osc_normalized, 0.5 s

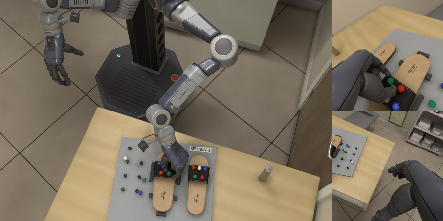R 436 38 287, -11 32 -94, 99 10 -8, 96, tips 15 -12 123, 21 106 124, 4 106 125, -13 107 122, -28 104 102. L 577 460 72, 33 -8 -94, -24 -97 0, 12, tips 15 -28 124, 15 -66 126, 7 -44 71, -10 -40 62, -22 -40 57. Camera 896 626 1382, -37 -19 -91, -42 91 -2

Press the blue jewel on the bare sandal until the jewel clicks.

[0.000, 0.000, 0.000, 0.000, 0.000, 0.000, -1.00, 0.000, 0.000, 0.000, 0.000, 0.000, 0.000, 0.000, 0.000, 0.000, 0.000, 0.000, 0.000, 0.000, 0.000, 0.000, -0.024, -0.041, 0.127, 0.065, -0.003, -0.056, 0.75, 0.000, 0.000, 0.000, 0.000, 0.000, 0.000, -0.001, 0.007, 0.016, 0.001, 0.002, 0.024, 0.007, 0.002, 0.008]
